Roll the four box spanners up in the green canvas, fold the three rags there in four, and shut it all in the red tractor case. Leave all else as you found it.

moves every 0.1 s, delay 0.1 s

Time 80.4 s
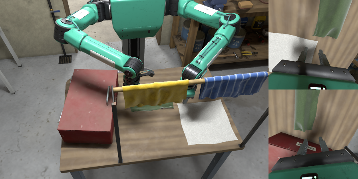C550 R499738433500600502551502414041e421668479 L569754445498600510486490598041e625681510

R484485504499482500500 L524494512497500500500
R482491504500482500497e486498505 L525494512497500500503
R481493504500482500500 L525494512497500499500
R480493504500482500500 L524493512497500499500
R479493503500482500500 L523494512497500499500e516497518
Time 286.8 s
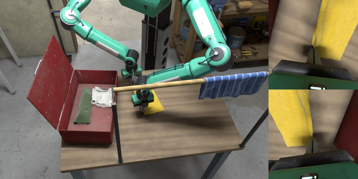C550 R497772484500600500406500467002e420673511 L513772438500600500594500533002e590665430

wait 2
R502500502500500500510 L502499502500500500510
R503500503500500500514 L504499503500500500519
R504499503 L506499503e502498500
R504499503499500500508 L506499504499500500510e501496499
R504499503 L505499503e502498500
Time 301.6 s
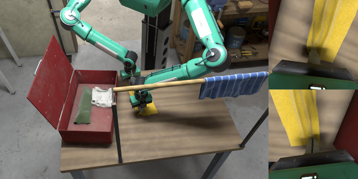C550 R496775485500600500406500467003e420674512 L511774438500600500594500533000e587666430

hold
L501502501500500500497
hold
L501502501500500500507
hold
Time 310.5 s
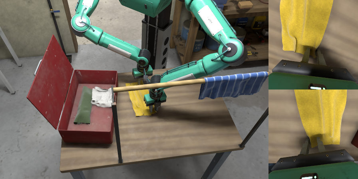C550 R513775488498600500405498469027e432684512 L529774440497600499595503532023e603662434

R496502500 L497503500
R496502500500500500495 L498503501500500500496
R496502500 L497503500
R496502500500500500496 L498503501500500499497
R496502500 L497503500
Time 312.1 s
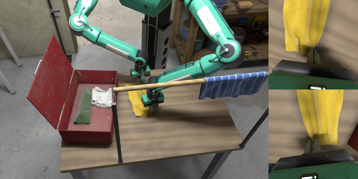C550 R510775487498600499405498469009e429683512 L526774439498600499595502531002e600663433

R498502501500500500497
R499502501500500500497 L500503501
R499502501500500501497
hold
R498501501 L500502501
R498500501 L500501501
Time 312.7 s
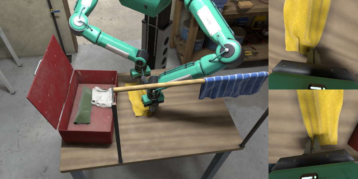C550 R510775487498600500405498468009e430683512 L526774439497600499595503532002e601663433

R499499501500500500497 L500500501
R500498501 L500499501
R500497501 L500498501
R500496501500500500497 L500497502
R499495501500500500497 L499495502
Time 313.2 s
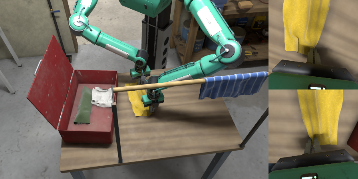C550 R509774486498600500405498468009e429683512 L526774439498600499595502532002e601662433

R498492501500500500497 L498492501
R497489501499500500497 L497489500
R497487501499500500497 L497486500
R497486500500500500497 L497486501
R497487501500500500497 L497487501
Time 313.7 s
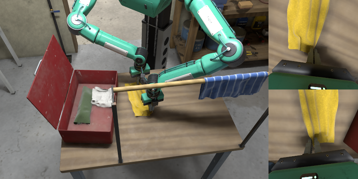C550 R508770486498600499405497468009e427680511 L525770439498600499595502532002e602661433

R497490501500500500497 L497489501
R498494500500500500497
R500497501 L499497501
R500499501500500500497
L500499501
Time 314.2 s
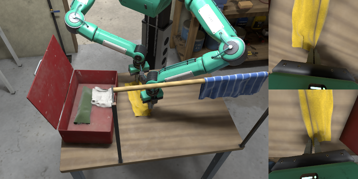C550 R507766486498600499405498468009e426678511 L524765438498600499595502532002e602659433

R500499502500500500497
R500499502500500500497
hold
R500500501
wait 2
R500496501500500500497 L500496501
R500492501 L499492501
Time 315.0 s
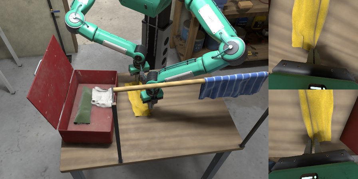C550 R508766486498600500405498468009e426678511 L524766438498600499595502532002e602659433

R499487502 L499486501500500499500
R498483502500500499497 L499482502
R498480501500500499497 L499480501
R498479501500500499497 L499479501
R499479501500500500497 L499478501500501499500
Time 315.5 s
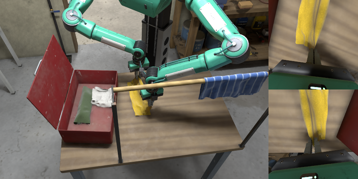C550 R507758486499600500405499468009e423674510 L524758438498600499595502532002e604656433

R499478501500500500497 L499478501
R499479501500500500497 L499479501501500499500e502490499
R499481501500500499497 L499481501e501491499
R499486501 L498485502e501493499
R499491502500500500497 L499490502
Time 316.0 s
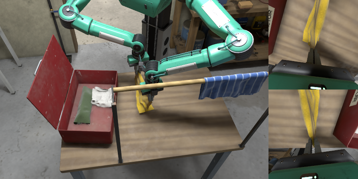C550 R507747485500600500405500469009e421669509 L523747438500600500595500531002e606651433

R499496501500500500497
R500498501
R500499501500500500497
hold
R500499501500500500497
R500499502500500500497
R500500502500500500497
R501502502 L501501502
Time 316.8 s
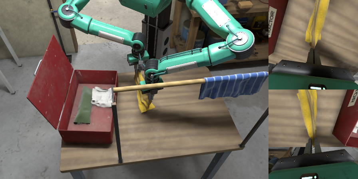C550 R507746485500600500405500468009e420667509 L523746438500600500595500531002e607650433

R502504502 L502504502
R503507502500500500497 L504508502
R505511503500500500497 L505510503
R507513504500500500497 L507512503
R508513504499500500497 L508513504
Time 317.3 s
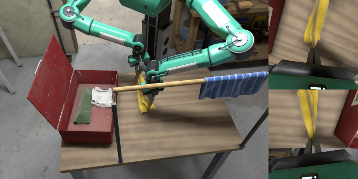C550 R508749486500600500405500469009e422670509 L525749439500600500595500531002e607651434

R510513504499500500497 L510513505
R511514505500500500497 L511513505
R511513505500500500497 L512513505
R511513505500500500497 L512513505
R512513505500500500497 L511513505
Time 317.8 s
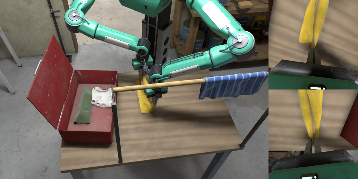C550 R513757488500600500405500469009e427675509 L530756440500600500595500531002e610654435

R512513505499500500497 L511513505
R512513505 L512512505
R511513505 L512512506
R511513505 L512512505
R511512505 L512512505
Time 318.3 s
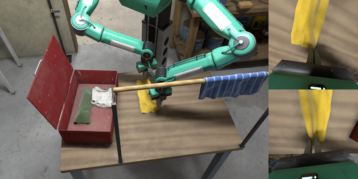C550 R520764490499600500405499469009e434680509 L536764442500600500595500531002e613656437

R511511504 L511511505
R510510505500500499497e510513504 L509509505
R508509504e507516507 L509508504
R506507504500500500500e506515507 L508506504
R505504503500500500497e506510504 L506504503
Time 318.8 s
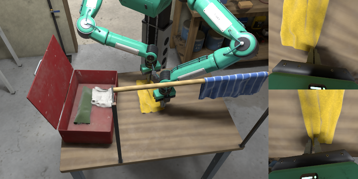C550 R525771492500600500405500468009e439687511 L542770444500600500595500531002e615657439

R504503502 L505502503
L503501502e499498499
hold
hold
hold
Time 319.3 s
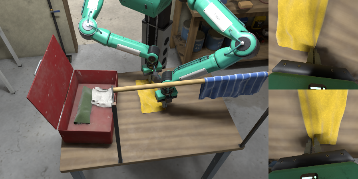C550 R527772492500600500405500468009e441689512 L544771445500600500595500531002e615657439

hold
R502499502500500500510
R504498503500500500517
R505498503e504504502
R505497503500500500508e504507504
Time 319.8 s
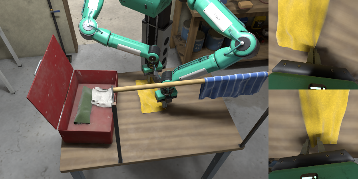C550 R528772493500600500405500468026e441689512 L544771445500600500595500532002e615657439

R504498503e504506503
R504498502499500500508
R504498502
R504497503
R503496505
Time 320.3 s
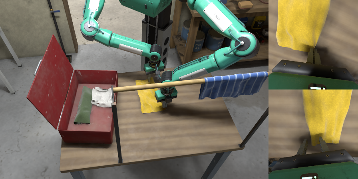C550 R530771493500600500405500469042e443691513 L544771445500600500595500532002e615657439

R501494506
R499493506
R498493507
R499494505
hold
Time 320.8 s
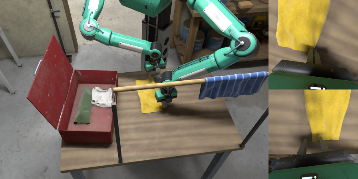C550 R531768496500600500405500468042e442691513 L544771445500600500595500532002e615657439

R500499501
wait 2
R498500503
R497502505
R496504506
R496506506
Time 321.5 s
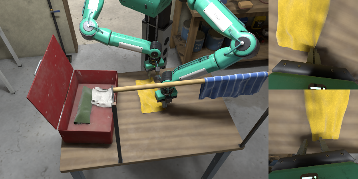C550 R530769497500600500405500469042e441691513 L544771445500600500595500532002e615657439

R497507505
R499508503
R500507501
R500506501
R500505501
